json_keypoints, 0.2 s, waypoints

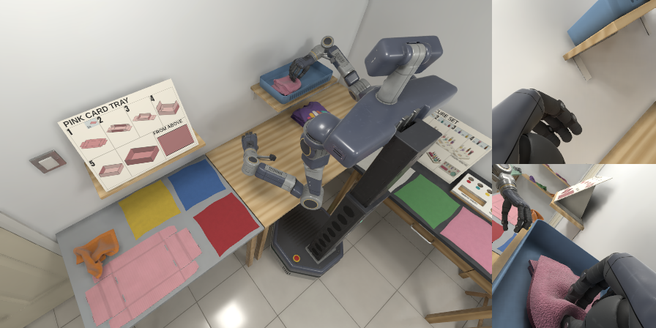R 569 -149 389, 3 41 -91, 5 91 41, 7, tips 14 37 123, 21 60 125, 4 60 125, -13 56 121, -28 58 109. L 416 231 243, 42 -41 -81, -73 38 -57, 34, tips 15 -22 124, 21 -72 125, 4 -71 125, -13 -72 121, -28 -74 109. Base. Camera -237 753 1225, 47 -34 -81, -56 -83 2
{"right": {"points": [565.6, -198.0, 498.1, 567.9, -161.4, 383.0, 569.4, -136.5, 394.2], "thumb": [14.4, 37.5, 123.2], "index": [20.8, 59.8, 124.8], "middle": [4.2, 60.1, 124.7], "ring": [-13.0, 55.9, 121.4], "little": [-27.9, 58.1, 109.4]}, "left": {"points": [365.2, 280.7, 339.8, 396.2, 241.1, 227.5, 435.5, 220.7, 258.6], "thumb": [14.7, -22.5, 124.0], "index": [21.0, -72.0, 125.5], "middle": [4.1, -71.3, 125.1], "ring": [-12.7, -71.9, 121.5], "little": [-28.0, -74.3, 109.1]}, "base": [0.0, 0.0, 0.000]}

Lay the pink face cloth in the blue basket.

{"right": {"points": [565.8, -197.2, 501.0, 567.5, -171.4, 381.1, 570.3, -125.0, 401.9], "thumb": [15.3, 21.4, 124.2], "index": [20.9, 71.9, 124.8], "middle": [4.1, 71.8, 124.7], "ring": [-12.0, 69.2, 121.4], "little": [-27.4, 70.3, 109.4]}, "left": {"points": [365.2, 280.8, 339.7, 396.1, 241.2, 227.4, 435.5, 220.8, 258.6], "thumb": [15.0, -22.8, 124.0], "index": [20.9, -71.2, 125.4], "middle": [4.2, -71.4, 125.1], "ring": [-12.6, -72.0, 121.4], "little": [-27.9, -73.7, 109.1]}}
